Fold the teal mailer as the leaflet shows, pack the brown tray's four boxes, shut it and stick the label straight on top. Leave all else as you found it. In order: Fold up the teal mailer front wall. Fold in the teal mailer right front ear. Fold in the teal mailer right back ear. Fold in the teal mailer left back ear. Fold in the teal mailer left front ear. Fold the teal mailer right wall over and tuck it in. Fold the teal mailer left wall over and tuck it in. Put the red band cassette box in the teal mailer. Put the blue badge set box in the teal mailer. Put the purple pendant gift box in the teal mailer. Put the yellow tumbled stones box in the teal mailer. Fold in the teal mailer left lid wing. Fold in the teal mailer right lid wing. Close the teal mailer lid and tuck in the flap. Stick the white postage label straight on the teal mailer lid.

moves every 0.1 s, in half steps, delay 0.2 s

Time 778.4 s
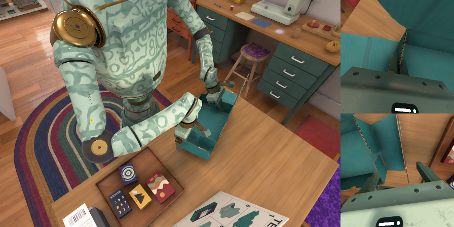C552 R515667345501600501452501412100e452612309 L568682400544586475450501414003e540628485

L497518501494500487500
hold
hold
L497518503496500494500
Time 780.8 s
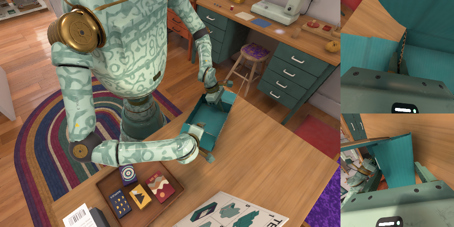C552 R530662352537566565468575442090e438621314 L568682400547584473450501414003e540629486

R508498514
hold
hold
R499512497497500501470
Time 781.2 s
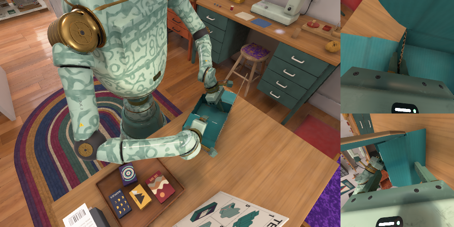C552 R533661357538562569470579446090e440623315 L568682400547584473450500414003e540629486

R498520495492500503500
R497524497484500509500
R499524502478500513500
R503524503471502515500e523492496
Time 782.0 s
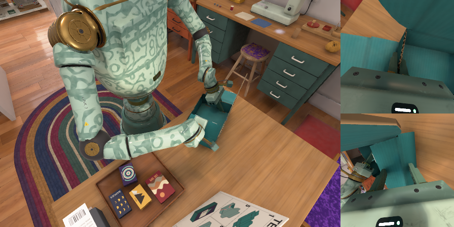C552 R533668356531583547461556427060e445621315 L568682400548584473450501414003e540629486

R511520498465506497500
R511518498465508495500
R511518498465508495500
R511518498465506495500
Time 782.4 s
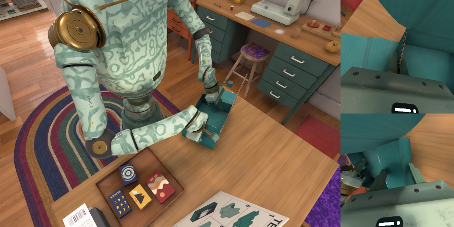C552 R535671356534591524458537417060e449622317 L568682400548584473450501414003e540629486

R511518498464506495500
R510518497464508493500
R510520497466508493500
R508526495466506493500
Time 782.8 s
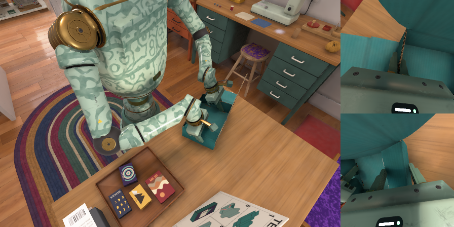C552 R537674355539592498455517412060e452625322 L568682400548584473450501414003e540629486

R505530491468506494500
R502522494481504495500
hold
hold
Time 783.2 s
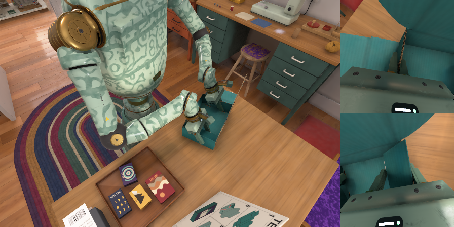C552 R538678354543587477452501412061e454629327 L568682400548584473450501414003e540629486

R496518477500500500490
R492528460500500500490
R490526458497502501460 L499518504
R496512471497502501460
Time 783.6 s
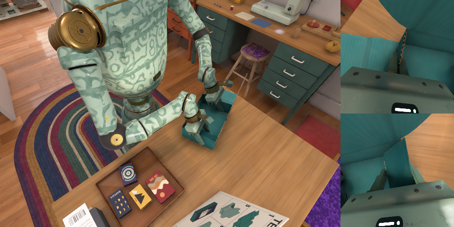C552 R538680352544587479453502412054e452628326 L567682399547583472449500414003e539629486

R501508485497502501490
R502506494499500497490
R503506497499500497477
hold
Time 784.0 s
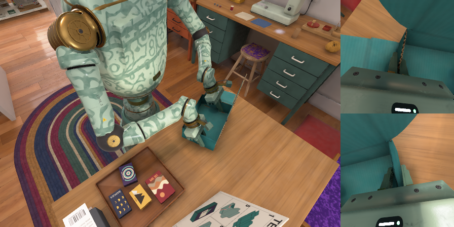C552 R537681349542588477452500412018e452628325 L567682399548583472449500414003e539629486

hold
R505506504
hold
hold
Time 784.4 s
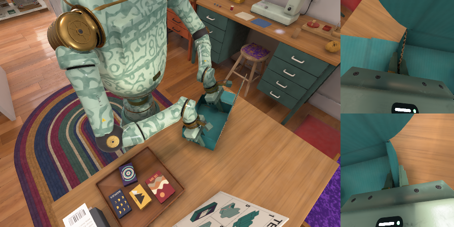C552 R537681348542587476452499412010e452628325 L567682399548583472449500414003e539629486

hold
hold
hold
hold
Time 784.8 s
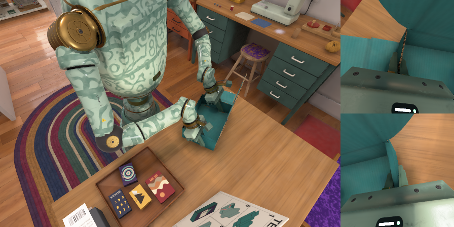C552 R537681348542587476452499412009e452628325 L567682399548583472449500414003e539629487

hold
hold
R507510505497500490505
R507514503495500481500
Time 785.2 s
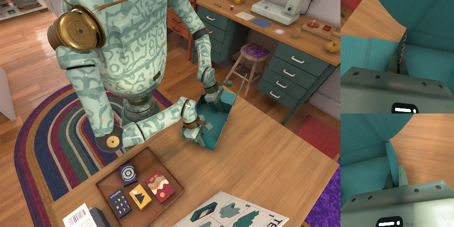C552 R537681348542587476452499412008e452628325 L567682399548583472449500414003e539629487

R507518503490502475500
R508522501488500474500
R505522504491500479500
R502524505
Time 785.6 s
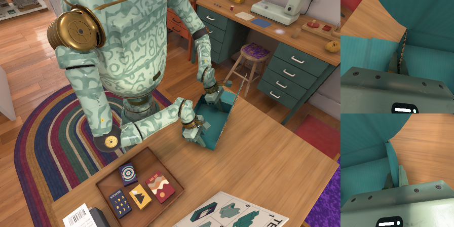C552 R538681347550582472452499412010e449629325 L567682400548583472449500414003e539629487

hold
hold
R500526504494500487510
R501528503494500487503
R500528504496500488500
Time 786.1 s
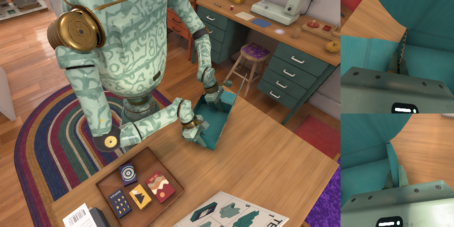C552 R538681347551581471452499412019e449629325 L567682400548583472449500414003e539629487

R503506499499500502508 L503504499500500500500
R501506498
hold
hold
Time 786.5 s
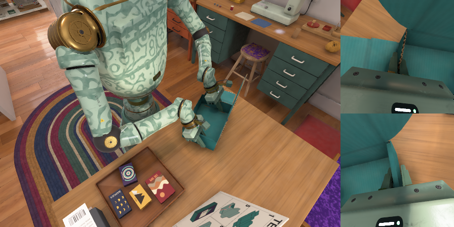C552 R538680347549583473453499412020e450629325 L567682400547583472449500414003e540629487

hold
R499506502
hold
hold
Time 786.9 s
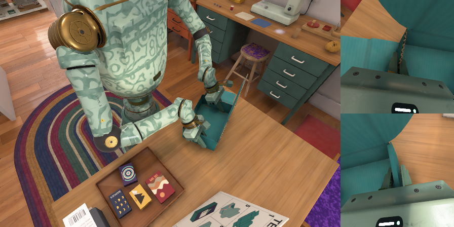C552 R539680347551581472452499412020e449629325 L567682399547583472448500414003e540629487

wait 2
R497514501499500497493 L500506500499498497511
R498522499 L498502499
L494482493
R496522499 L485456488
L486428491
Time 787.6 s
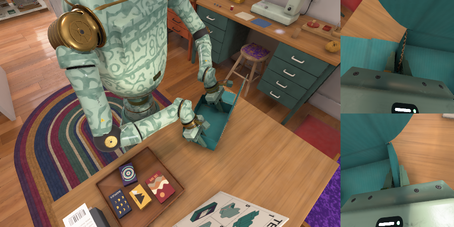C552 R539680347551581472452500412013e449629325 L567682399548583472449500414014e539629486

L489412496e515490495
L496418505501500503500
L502440516504500506500
L515474544511498515500
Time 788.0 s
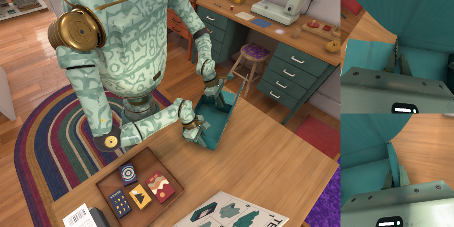C552 R538681347550582472452500412013e449629325 L564665398548583471449500414014e541627486

L529500571516496525500
L537514589519496533500
L537518593521498534500
L537518593521498534500
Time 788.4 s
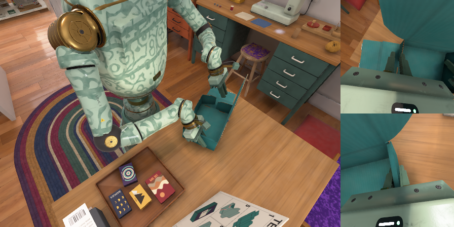C552 R538681347550582472452499412013e449629325 L568660409537590479450500413014e545622493

L537516593521496534500
L538514596521496536500
L535512588519496533500
L522508555513498522500
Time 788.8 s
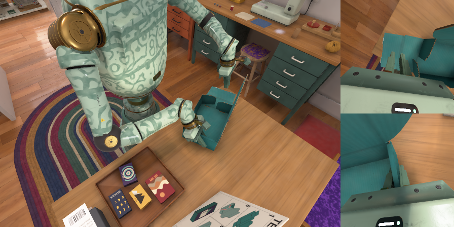C552 R538681347550582472452500412013e449629325 L575663429514599492452500412014e548614503

L509504521
hold
hold
hold
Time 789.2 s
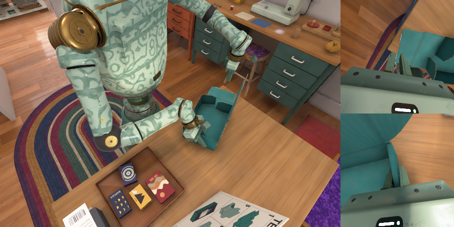C552 R538681347550582473452500412013e449629325 L578664439501600499452500412014e550611506

hold
L499504497
hold
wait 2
R499520497497500497495 L500538511500498500487
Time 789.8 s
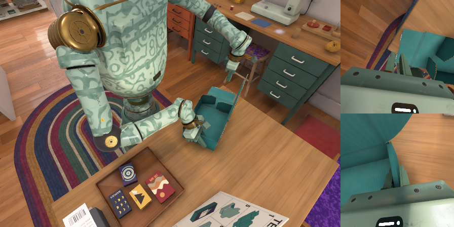C552 R538681347550582472452499412013e449629325 L578664439501600499453500412014e550611505

R499522497 L501572520500496500500
L501582515
L500568504
L500552500
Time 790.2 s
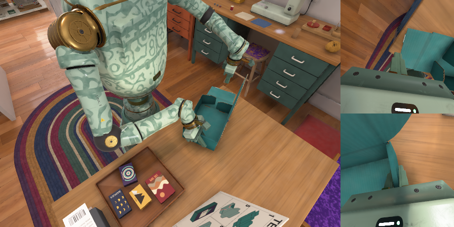C552 R538681347549582472452499412010e450629325 L578675441500600499454500411000e546615506

L499538497
L501528498
L501522498
hold
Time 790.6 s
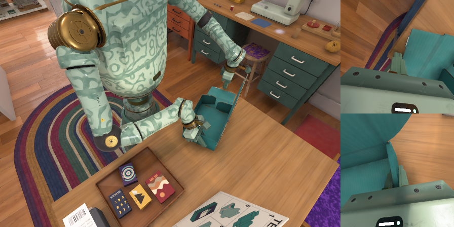C552 R538681347549582472452499412010e450629325 L578683441501600499454500411000e544618504

L501508498
hold
hold
L501510498
L501514498
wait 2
L500512496
L497512492
L496510488500498500500
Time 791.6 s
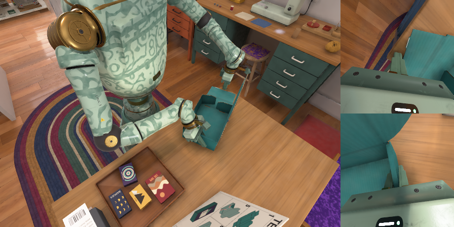C552 R538681347549582472452499412010e450629325 L578684441501600500454500411000e544618504

L493510485
L492508482
L492506482
L495500485
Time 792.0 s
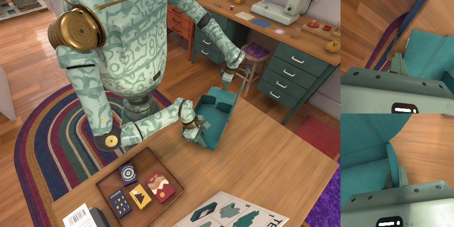C552 R538681347549582472452499412010e450629325 L577684441501600501455501411000e544619503

L497494490
L496484488
L494476487
L492472482
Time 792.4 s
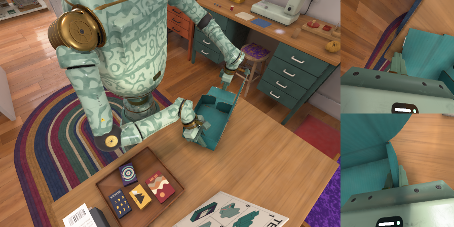C552 R538681347549582472452499412010e450629325 L577683439501600501455501411000e545618503

L491470479
L487470473
L484470468
L481472461
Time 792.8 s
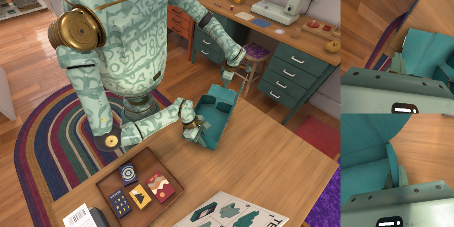C552 R538681347549582472452499412010e450629325 L576676438501600501455502411000e547616502

L477474455
L472480449
L474490450
R500522500 L481502465
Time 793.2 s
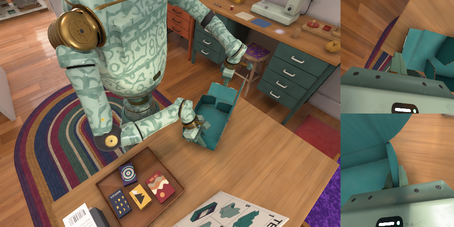C552 R538681347549582472452499412010e450629325 L573669432502600501455502411000e550615498

L493510485
hold
hold
L479504477492502503500
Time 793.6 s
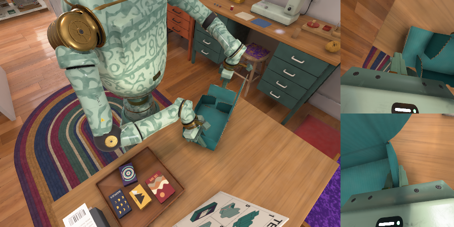C552 R538681347549582472452499412010e450629325 L570667426501600500455501411000e550616495

L458500458486502508500
L451520455488500508500
L457542462494500504500e479530477
L462550466
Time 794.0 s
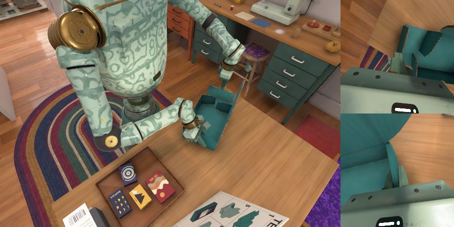C552 R538681347549583473453499412010e450629325 L565666421498600494455494411000e549618494

L466550470
L469538469
L471520459
R498522493496504494500 L471504446
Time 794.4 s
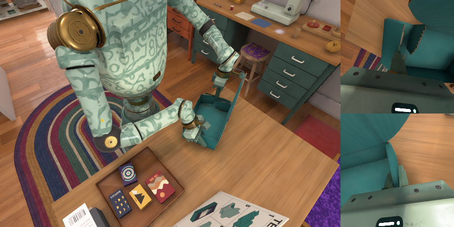C552 R538681348550583474454500411010e450629325 L558672412497600492455491411000e546623486

L475500452
L501486496
L528472545
L544466570
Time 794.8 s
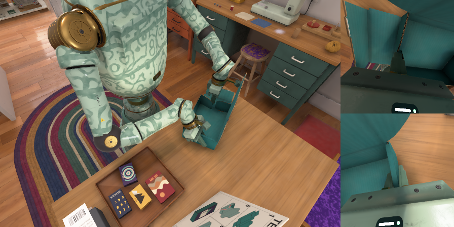C552 R538681348550583474454500411010e449629325 L553673403497600492455492411000e546624480

L548466572499500502500e519466567
L553472568e514466565
L556480566499500502500e511466562
L558492567494500504500e502468563
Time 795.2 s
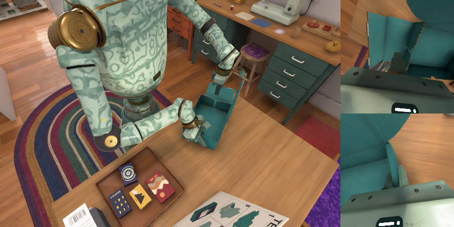C552 R538681348550583474454500411010e449629325 L561665417497600492455491411000e549618494

L555502564493500506500
L536506541
hold
L502504501500500500500
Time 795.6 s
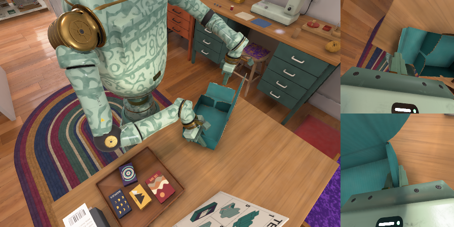C552 R538681348550583473454500411010e449629325 L573663431494599488455487412000e548613505

hold
hold
L504532519486498508500
L504560536473496515500
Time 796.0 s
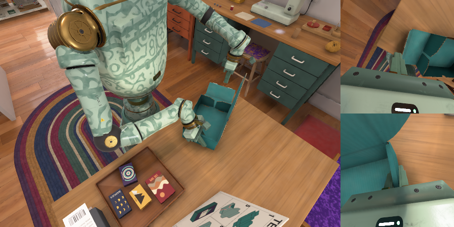C552 R538681348550583473453500411010e449629325 L573663432494599487455486412000e548613505

L504566534465496519500
L505556515463498518500
L498552493466498517500
L490548477468498516500
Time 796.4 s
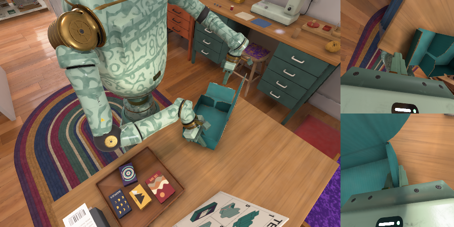C552 R538681348550583473453500411010e449629325 L574673438484594468459465416000e540616514

L481538465476500512500e477532483
L479524455485500507500
L476512450
L475504452
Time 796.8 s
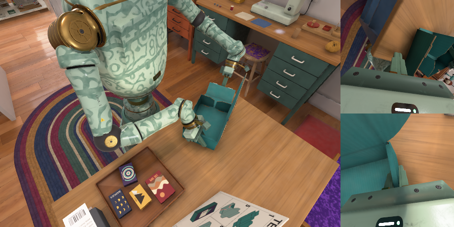C552 R538681348550583473453500412010e449629325 L571681433476583450464444425000e535623510

L482490463
L490476475
L491468477
L488462474
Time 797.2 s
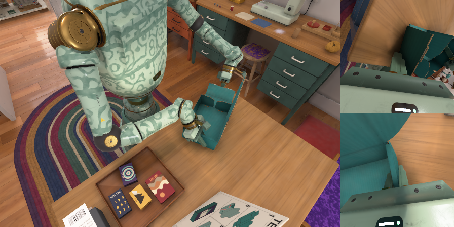C552 R538681348550582473453500412010e449629325 L567680424476582449464443426000e535624507

L486458469
L483458461
L479462454
L477470453
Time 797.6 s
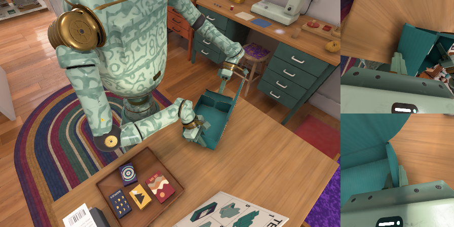C552 R538681347550582473453499412010e449629325 L565672419476583449464443426000e538622506

L483486466
L491500484
hold
hold
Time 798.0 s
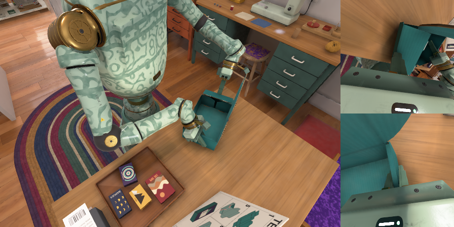C552 R538681347550582473453499412010e449629325 L562665412476582449464443426000e540622504

hold
hold
L499504497499500502540
L499500497499500502540
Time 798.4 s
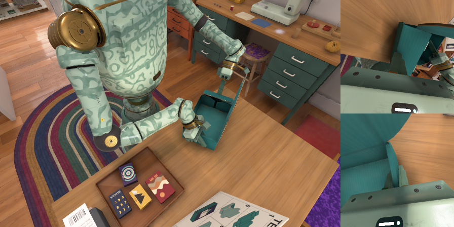C552 R538681347550582473453499412010e449629325 L562665412476582449464443426000e540622504

L499502497500500500540
L501502498500500500520
hold
hold
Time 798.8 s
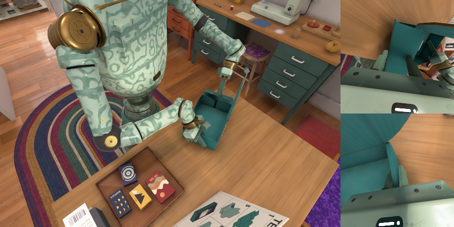C552 R538681347550582473453499412010e449629325 L561665412475582448464443426060e540622504

L501504498
hold
L501504496497500501500
L500506489487500506500e487510501
L495510481479500511500
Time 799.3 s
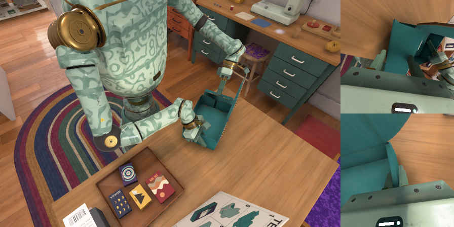C552 R538681347550582473453499412010e449629325 L561665412475581448465442427060e540622504

L489512468489502506500
L483512459506500496500
L484514453519498484500
L487514456523496474500
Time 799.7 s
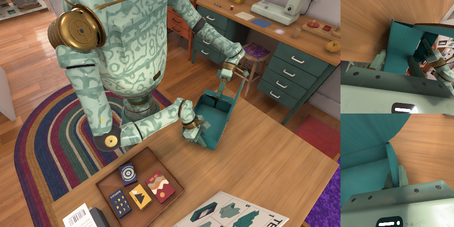C552 R538681347550582473453499412010e449629325 L559666407472577443466436431060e538625500

L493514461520494469500
L498514467517492466500
L505514476515492465500
L508516484515492465500
